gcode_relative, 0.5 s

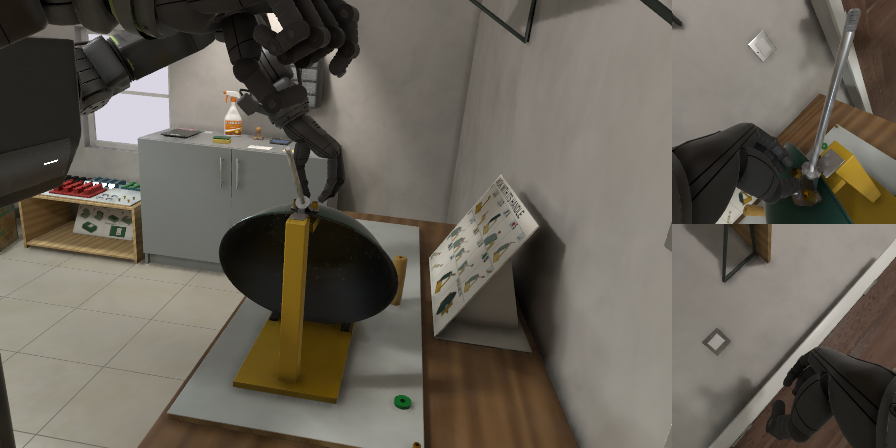R 601 -280 510, 64 0 -77, 77 0 64, 11, tips 14 23 91, 14 56 92, 5 36 62, -8 34 55, -17 33 50. L 533 101 325, -1 -1 -100, -100 9 1, 14, tips 13 -26 105, 18 -52 105, 4 -53 105, -10 -53 102, -23 -54 91. Base. Camera 661 -631 538, -12 94 -33, 99 15 8

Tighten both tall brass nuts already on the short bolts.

T1 G91 G1 X0.3 Y-0.5 Z-0.2 A0.0 B0.0 C0.0 S10.8
T2 G91 G1 X0.0 Y0.2 Z-10.9 A-0.2 B-0.3 C10.6 S14.3
